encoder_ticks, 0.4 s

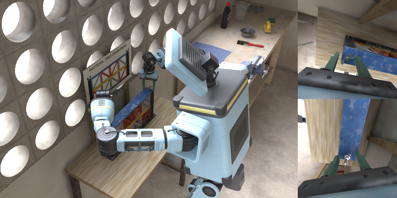R joints 93 40 -76 96 -97 98 -57, 498 -212 228, 0 0 -100, 93 36 0, 51. L joints 102 41 -89 95 -91 91 56, 500 217 228, -1 0 -100, 3 -100 0, 51. Torso joints 495. Base. Camera -373 1205 1453, 41 -67 -62, -85 -53 1
3104,2500,1187,3135,941,3166,1399,51,3210,2511,1038,3124,1018,3084,2682,51,495,0,0,2048

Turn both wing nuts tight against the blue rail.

3130,2505,1155,3136,960,3147,857,51,3221,2512,1025,3126,1025,3077,3232,51,494,0,0,2048
